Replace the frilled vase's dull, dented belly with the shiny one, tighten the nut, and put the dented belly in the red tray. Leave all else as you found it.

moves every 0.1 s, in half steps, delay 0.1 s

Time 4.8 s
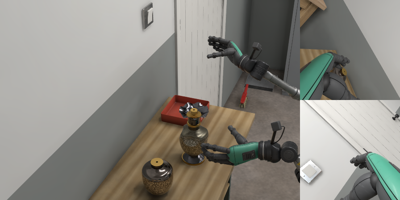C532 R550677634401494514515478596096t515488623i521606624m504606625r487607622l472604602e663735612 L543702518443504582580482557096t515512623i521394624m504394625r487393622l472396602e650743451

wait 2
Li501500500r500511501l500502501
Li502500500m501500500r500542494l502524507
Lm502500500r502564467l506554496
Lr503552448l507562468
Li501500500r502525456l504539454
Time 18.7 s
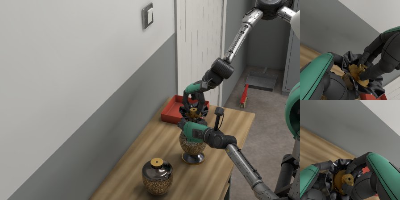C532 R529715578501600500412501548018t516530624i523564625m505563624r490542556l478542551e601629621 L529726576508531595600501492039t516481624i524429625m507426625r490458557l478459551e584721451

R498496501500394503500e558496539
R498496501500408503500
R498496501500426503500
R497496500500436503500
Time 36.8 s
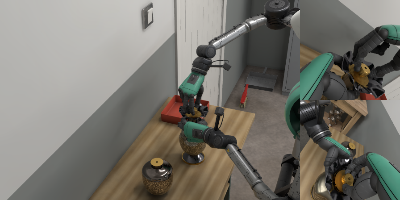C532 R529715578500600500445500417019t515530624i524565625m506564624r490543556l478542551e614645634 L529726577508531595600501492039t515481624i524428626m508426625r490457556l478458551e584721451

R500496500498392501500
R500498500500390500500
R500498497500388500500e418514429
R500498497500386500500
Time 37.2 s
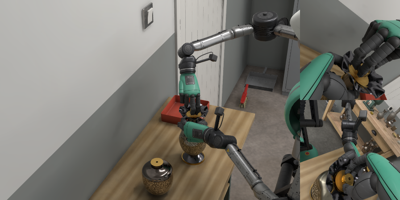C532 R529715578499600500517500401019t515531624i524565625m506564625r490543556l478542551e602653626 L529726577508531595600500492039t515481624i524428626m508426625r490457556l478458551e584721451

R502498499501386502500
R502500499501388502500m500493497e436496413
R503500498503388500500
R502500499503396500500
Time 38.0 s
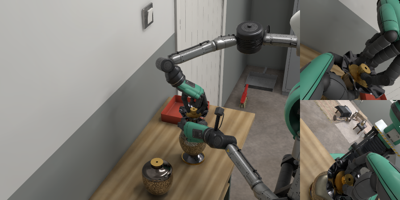C532 R529714578499600499600500493019t514529624i524564625m506563624r490543556l478542551e581653599 L529726576508530595600500492039t515481624i524428626m508426625r490457556l478458551e584721451

R501500502502498499500
Lt502471493i498513497m498516495
hold
R503500500503502500500t500507498i500498499m500497498
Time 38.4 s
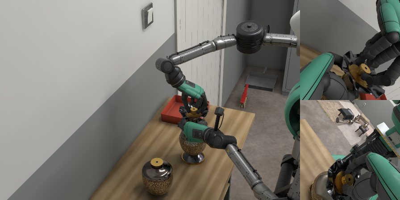C532 R529714578500600499600500495019t514529624i524564625m506563624r490543556l478542551e580652599 L529726576508530595600500492039t516481624i524428626m507426625r490457556l478458551e584721451

R501500502503508500500t500501500i500499500m500499500
R501500502502514499500t500499500i500501500m500501500
R501500502502518499500t500499500i500502500m500502500
R501496502502536499500t500499500i500503500m500503500
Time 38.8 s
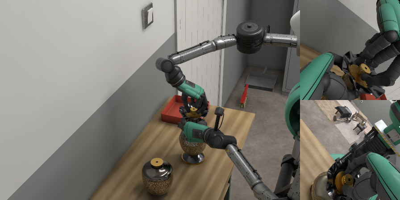C532 R529714578500600500599500489022t514527624i524565625m507564624r490543556l478542551e581653599 L529726576508531595600501491039t516481625i524428626m507426625r490457556l478458551e584721451

R500492503502568499500t500498500i500503500m500503500
R500488503500596500500t501495500i500505501m500505501r500499502l500499501e532500561 L500506500499500498500
R500490503500614500500i500505500m500505501r500498506l500500503e547498582
R500490503499622498500t501497500r500499504l500499503e566494593
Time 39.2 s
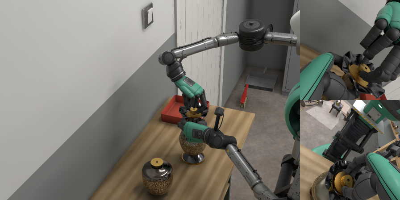C532 R529712578500600501581501442030t514523624i524569626m507568624r490542557l478541552e584654606 L529726576508530595600501491039t516481625i524428626m507426625r490457556l478458551e584721451

R500496503499624498500r500497504l501497504e577496595
R498496501499626498500m500501500r500498504l501498504
R500498500500626500500e595484582 Lt501471492
R498496501498622501500
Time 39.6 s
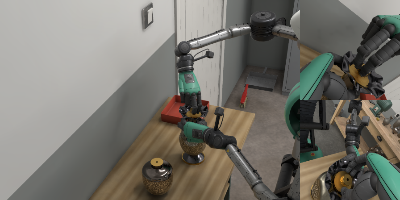C532 R529712578501600501507501400035t515522624i524572625m507571625r490539563l479539557e599652624 L529726576508530595600501491039t516481625i524428626m507426625r490457556l478458551e584721451

R500498500498614501500r500500502l500500502e577460548
R500500497498604501500e553438525
R500498497498588501500r500501501
R499498498498574501500r500501501e515428494
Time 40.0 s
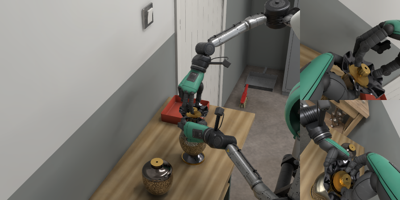C532 R529712578500600501435501424035t515521624i524572625m507572625r490539565l478539559e614644634 L529726576508530595600501491039t516481625i524428626m507426625r490457556l478458551e584721451

R500502500499566498500
R502500499499566498500e500464490
R502500499499570498500e500500500
R500500500500574500500
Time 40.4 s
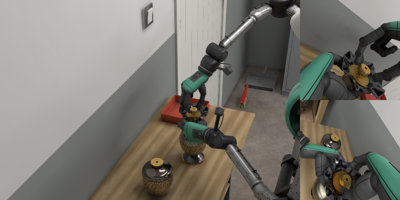C532 R529712578500600500407500462035t515521624i524572625m507572625r490540566l478539559e616632632 L529726576508530595600500491039t516481625i524428626m507426625r490457556l478458551e584721451

R497500502500578500500
R497500500502594499500
R496502498500612497500
R496500498502622499500e420496442
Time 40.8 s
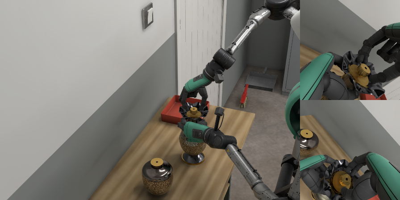C532 R529712578500600500402500522035t515521624i524572625m507572625r490540566l478539559e612634631 L529726576508530595600501491039t516481625i524428626m507426625r490457556l478458551e584721451

R499502498502626499500 Lt500471492e504502502
R500500500500626497500
R499498498500626497500
R502504499499626496500e432538428
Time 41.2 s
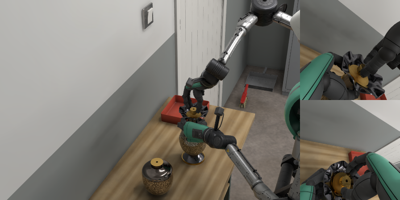C532 R529711578499600499454500589035t515521624i524572625m507572625r490540566l478539559e596634618 L529726576508530595600501491039t515481625i524428626m507426625r490457556l478458551e584721451

R500502497499626496500
R502504499499624496500e456538440
R502502499499620496500e464530444
R502504499500590497500
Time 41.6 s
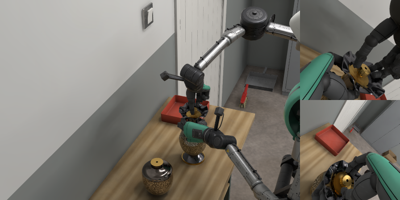C532 R529712578499600500539501592035t515521624i524572625m507572625r490540566l478539559e584642605 L529726576508530595600500491039t515481625i524428626m507426625r490457556l478458551e584722451

R502506499500552497500
R499502498499530498500e495498486
R501506494499522498500e490446460
R499504498500524500500e493424446 Le500500500
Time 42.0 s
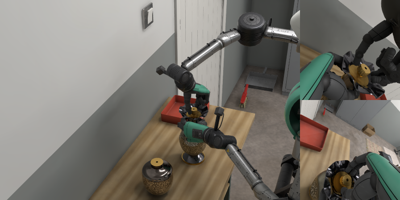C532 R529713577500600499571500570035t515521624i524572625m507572625r490540566l478539559e581645599 L529726576508530595600501491039t515481625i524428626m507426625r490457556l478458551e584721451

R497498502501524502500e495446456
R498498504500516500500
hold
hold
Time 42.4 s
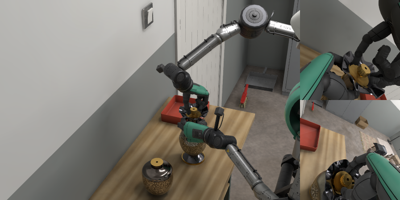C532 R529713578500600500580500560035t515521624i524572625m507572625r490540566l478539559e580635591 L529726576508530595600501491039t515481625i524428626m507426625r490457556l478458551e584721451

hold
R499504498t500504500i500498500m500497500
R499510498t500509500i500492500m500492500
R500508500t500512500i500489500m500489500
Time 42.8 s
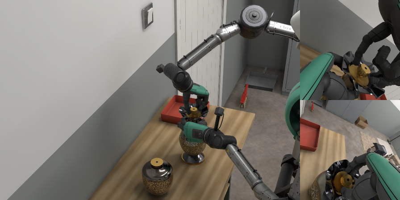C532 R529713578500600500580500560032t515523624i524571625m507570625r490540566l478539559e580635591 L529726576508530595600501491039t515481625i524428626m507426625r490457556l478458551e584721451

R501504502500496500500t500505500i500494500m500496500
R501500502500474500500t501504499i499501500r500500499e504494509
R500500500500446500500t501510497i499500499m500500499r500500497l501501498
R498500501498418501500t501514495i499497498m499497498
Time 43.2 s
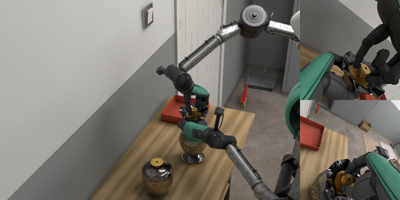C532 R529714578500600500572500569022t516528625i524565625m507564625r490540566l478539559e580635592 L529726576508530595600501491039t515481625i524428626m507426625r490457556l478458551e584721451

R500500503498400501500r500500497l501501497e522476541
R502498503501390502500t499514496i499493499m500493498r500500497e530488562
R501498504501388502500l500500498e537504577
R498498504500388503500r500500497l500500498
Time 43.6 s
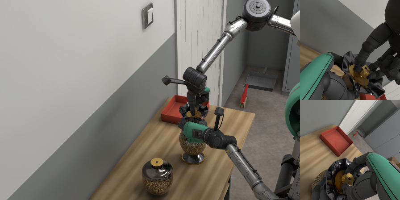C532 R529714578500600500510500599020t516529624i523565625m506564625r490540562l479540556e584631599 L529726576508530595600501491039t515481625i524428626m507426625r490457556l478458551e584721451

R497498502500388503500m500495498l500500498
R498498501500388503500r500500497l500501498
R498496501500390503500i500495498l500501498e567482568
R498496501500390503500 Lt499471492
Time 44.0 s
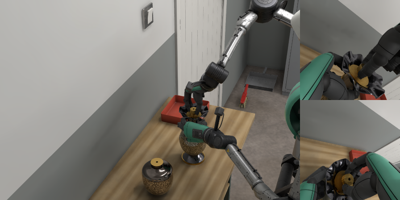C532 R529714578500600500437500578020t515529624i523564625m506564625r491540559l479541553e594629614 L529726576508530595600501491039t515481625i524428626m507426625r490457556l478458551e584721451

R498496501500388503500r499501498l500501498e573496563
R498496501498390501500e572510561
R498496501498394501500
R498496501498408501500r500502499
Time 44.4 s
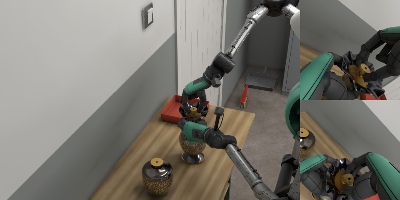C532 R529714578501600501401501511020t515530624i524565625m506564625r490541557l478542551e608628626 L529726576508530595600501491039t515481625i524428626m507426625r490457556l478458551e584721451

R497496500498424504500
R497496500500434503500e514512512
R497496500498436501500e513544521
R497496502498434501500e511568525
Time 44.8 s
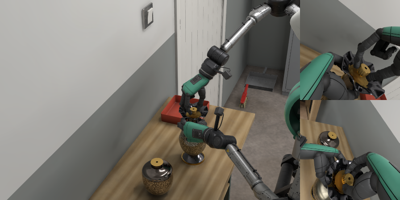C532 R529714578501600501409501459020t515530624i524565625m506564625r490543556l478542551e614630631 L529726576508530595600500491039t515481625i524428626m507426625r490457556l478458551e584721451

R500496503498432501500
R498494501500430503500
R498496501500418503500
R500496500501404502500
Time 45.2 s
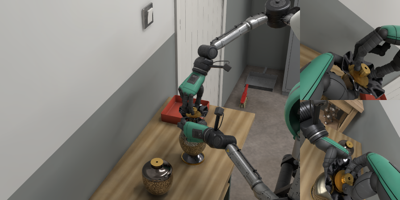C532 R529714578500600500438500421020t515530624i524565625m506564625r490543556l478542551e614644634 L529726576508530595600500492039t515481625i524428626m507426625r490457556l478458551e584721451

R500496500500394500500e434538461
R500496497500390500500t500512496i498493498m500493497
R500496497498388501500
R502498499500388503500e417510424
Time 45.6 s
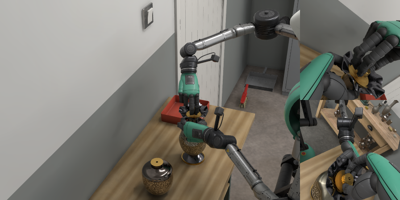C532 R529714578500600500507500400020t515530624i524565625m506565625r490543556l478542551e603653628 L529726576508530595600500492039t515481625i524428626m507426625r490457556l478458551e584721451

R502498499501388502500
R502498499501388502500
R503500498501388502500e437498414
R503500500503390500500
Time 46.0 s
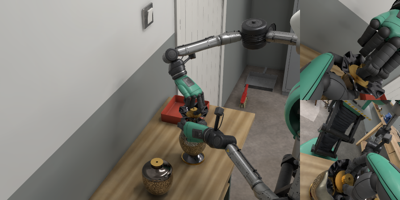C532 R529714578499600499576500435020t515530624i523564625m506564625r490543556l478542551e588655612 L529726576508530595600500491039t515481625i524428626m507426625r490457556l478458551e584721451

R503498500503402500500
R503498500503422500500e482486461
R501500502503454500500t501514496i499496499
hold
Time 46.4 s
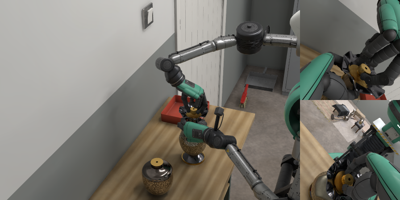C532 R529714578500600499600500491020t515529624i523564625m506563625r490543556l478542551e581653599 L529726576508530595600500491039t515481625i524428626m507426625r490457556l478458551e584721451

R502500503
hold
hold
R500500500500500500500
hold
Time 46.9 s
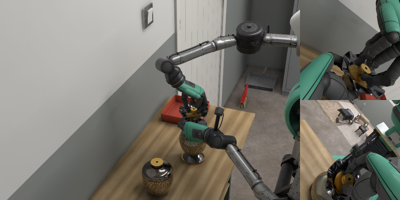C532 R529714578500600499600500495020t515529624i523564625m506563625r490543556l478542551e580653598 L529726576508530595600500491039t515481625i524428626m507426625r490457556l478458551e584721451

hold
hold
R501500502503506500500t500513497m500495498
R502498503503512500500t500506499i500498500m500498500
R502498503503516500500t500499500i500501500m500501500
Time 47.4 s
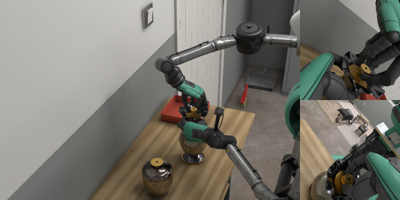C532 R529714577501600499600499494020t515529624i523564625m507563625r490543556l478542551e580653598 L529726576508530595600500491039t515481625i524428626m507426625r490457556l478458551e584721451

R502498503501524502500
R500494503501554502500t501499500i500502500m500502500
R500490503502586499500t501499500i500503500m500503500e527502550
R498490504500610497500t501497500i500504500m500504500e542500571
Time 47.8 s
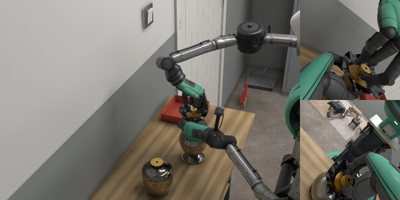C532 R529713577499600500596500473024t514527624i523565625m507565625r490543556l478542551e582653601 L529726576508530595600500491039t515481625i524428626m507426625r490457556l478458551e584721451

R498490504499620498500t500495500i500505500m500506500r500500503l501498502e558498589
R500494503499626498500r500499504l501497503e578496599
R500496503499626498500t500498500r500498507l501498506
R500498503500626500500r500499504l500499505e594486588
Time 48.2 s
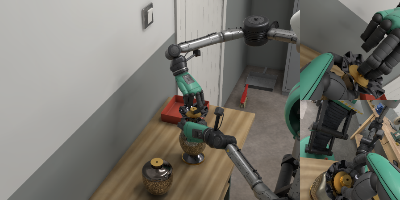C532 R529712578500600501547501412033t515522624i523570625m507571625r490542558l479540553e592653617 L529726576508530595600500491039t515481625i524428626m507426625r490457556l478458551e584721451

R500498503500624500500i500501500r500501504
R500498500498616501500r500500502l500500503e583466556
R500498497498608501500r500500502e562448534
R500500497498594501500e542434517
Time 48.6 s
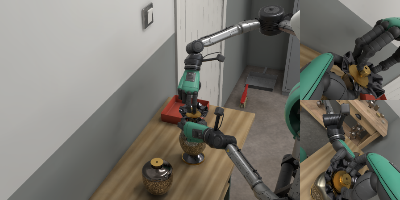C532 R529712578500600501465501406035t515522624i523572625m507571625r490542564l479539558e610649632 L529726576508530595600500491039t515481625i524428626m507426625r490457556l478458551e584721451

R500500497498580501500r500499501
R500500500498570501500r500499501
R500498500499566498500e503456490
R502502499499568498500e502490499
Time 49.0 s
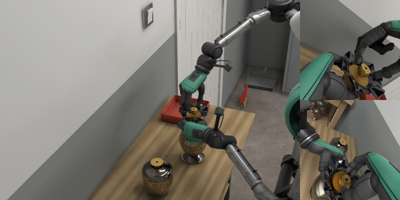C532 R529712578500600501418500442035t515522624i523572625m507571625r490541565l479539559e616636633 L529726576508530595600500491039t515481625i524428626m507426625r490457556l478458551e584721451

R502502499499574498500e496526505
R498502501500578500500
R497500502500588500500
R497500500502606499500
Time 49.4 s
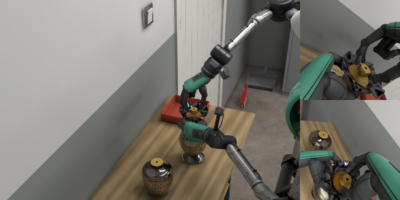C532 R529712578501600500401501489035t515522624i523572625m507571625r490540566l479539560e615637633 L529726576508530595600500491039t515481625i524428626m507426625r490457556l478458551e584721451

R496500498500620497500e422500448
R498500497500624497500
R499502498502626499500e415506428
R500502500500626497500
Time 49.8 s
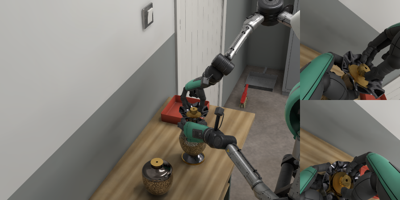C532 R529712578500600499422501563035t515522624i523572625m507571625r490540566l479539560e602638625 L529726576508530595600500491039t515481625i524428626m507426625r490457556l478458551e584721451

R500500500502626496500e429524423 Lm500515496
R502502499501624494500e438516422
R502502496501624494500e447516425
R502504499499626496500e458506429
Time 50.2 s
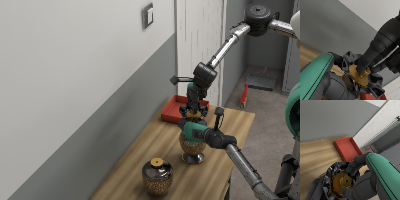C532 R529712578499600500499500600035t515522624i523572625m507571625r490540566l479539560e587641610 L529726576508530595600500492039t515481625i524428626m508426625r490457556l478458551e584721451

R502504499499612496500e471496440
R500504497500584497500e482478449
R502506496500562497500e485448439
R499502498500538500500e494448448
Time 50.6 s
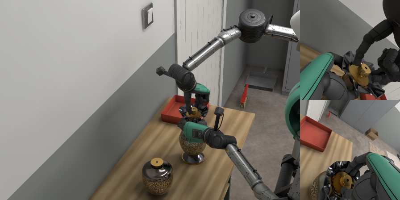C532 R529712578500600500569500573035t515522624i523572625m507571625r490540566l479539560e581641597 L529726576508530595600500491039t515481625i524428626m508426625r490457556l478458551e584721451

hold
R500502500
hold
hold
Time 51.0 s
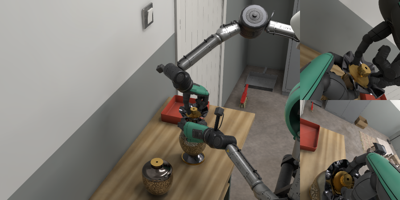C532 R529713578500600500580500560035t515522624i523572625m507571625r490540566l479539560e580634591 L529726576508530595600500491039t515481625i524428626m508426625r490457556l478458551e584721451

hold
R500506500t500505500i500496500m500496500
R500510503t500511500i500491500m500490500
R500508503t500512500i500489500m500489500
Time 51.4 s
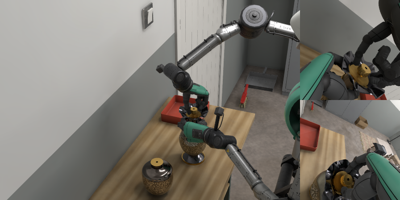C532 R529713578500600500580500560031t515524625i523570625m507570625r490540566l479539560e580635591 L529726576508530595600500491039t515481625i524428626m508426625r490457556l478458551e584721451

R500502503500496500500t500501499i501500500m500501500 Lt501471492m498515495
R501502502500474500500t501505498i500503500m500502499r500500499l500500499
R501502502500446500500t501511496i499501499m499499498r500500497l500500497
R500500500500418503500t501514496i499497499m499496498l501500497
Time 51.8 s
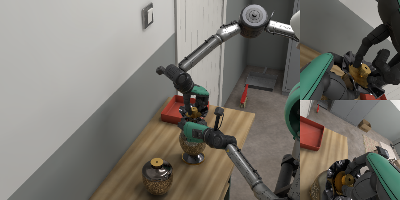C532 R529714578500600500572500569025t515527624i524567625m507566625r490540565l479539559e580634591 L529726576508530595600500491039t515481625i524428626m507426625r490457556l478458551e584721451

R501500502500400503500r500500497l501501497e524478547
R502498503500390500500t500513497i500495499m500496499r500500497l501501497e531496569
R501498504501388502500e537502577
R501498504500388503500m500496499r500500497l500500498
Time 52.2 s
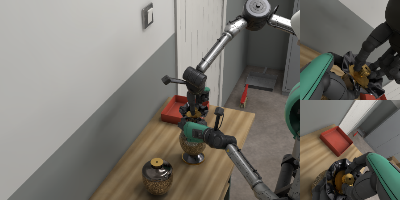C532 R529714578501600500510500599020t517530624i523565625m506564624r490540561l479540555e584630599 L529726576508530595600500491039t515481625i524428626m507426625r490457556l478458551e584721451

R500498503500388503500r500500497l500500498
R500498503501388502500t498513496l500500498
R498498504501388502500r500501498l500501498e566478566
R498496504500388503500
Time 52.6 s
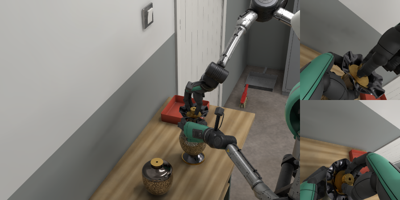C532 R529714578501600500437500578020t517530624i524565625m506564624r491540558l479540553e594628613 L529726576508530595600500491039t515481625i524428626m507426625r490457556l478458551e584721451

R498496504500388503500
R498496504500390503500r499501499l500501499e575522569
R498496504500392503500
R497496502500408503500
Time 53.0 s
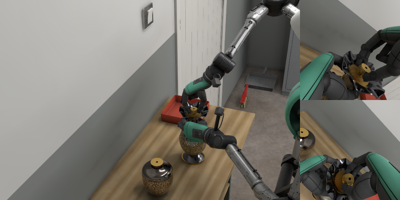C532 R529714578501600500401501512020t517530624i524565625m506564624r490542557l478541551e608628626 L529726577508530595600500491039t515481625i524428626m507426625r490457556l478458551e584721451

R497496502500426503500t498511497i499495499r500502499
R496496501498436501500t498512497i499494499m500494499
R494496502498438501500e513530518
R495496504497436502500e511564525
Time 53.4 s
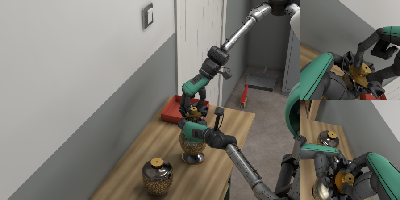C532 R529714578501600501408501460020t517530624i524565625m506564625r490543556l478542551e614629630 L529726576508530595600500491039t515481625i524428626m507426625r490457556l478458551e584721451

R498496504497434502500
R497496502498432501500
R497496502498422501500
R497496500498408501500
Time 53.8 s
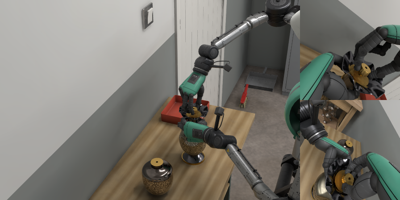C532 R529714578501600501436501423019t517531624i524565625m506564625r490543556l478542551e615642634 L529726577508530595600501491039t515481625i524428626m507426625r490457556l478458551e584721451

R498496501498396501500e445544469
R497498500498390501500
R499498498498388501500t498512497i499493498m501493497e420520437
R500500497498388501500
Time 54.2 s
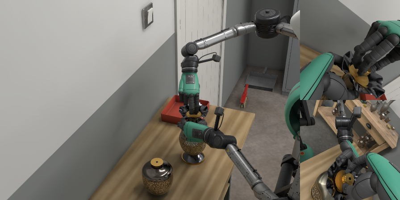C532 R529714578500600500504500400019t516531624i524565625m506565626r490543556l478542551e604652628 L529726577508530595600500492039t515481625i524428626m507426625r490457556l478458551e584721451

R500498497500388500500
R500500497500388500500e427502410
R500498497500388500500
R502496499501388502500t501514496i499496499m500494497
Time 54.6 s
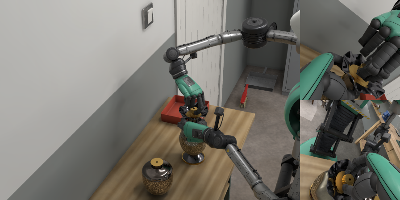C532 R529714578499600499573500432020t514530625i524564625m507564625r490543556l478542551e589654613 L529726577508530595600500491039t515481625i524428626m507426625r490457556l478458551e584721451

R502496499503400500500e466488436
R502492499503418500500
R502492499502448499500
hold
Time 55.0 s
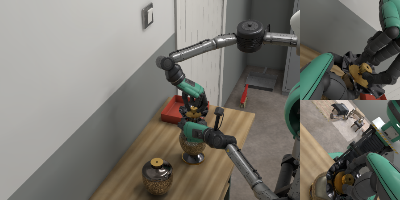C532 R529713578499600500599501490020t515530625i524564625m507564625r490543556l478542551e581652600 L529726576508530595600500491039t515481625i524428626m507426625r490457556l478458551e584721451

R501498502502494499500
Rt502514496
hold
hold
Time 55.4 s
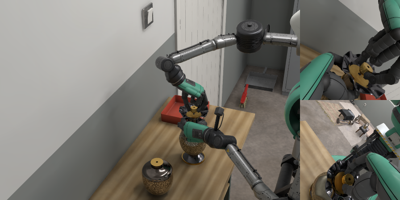C532 R529712578500600500600500496020t515530625i524564625m507564625r490543556l478542551e581652599 L529726576508530595600500491039t515481625i524428626m507426625r490457556l478458551e584721451

R500484500
R501462502
R509442509500512500500e510466520
R519434519500528500500e522460541
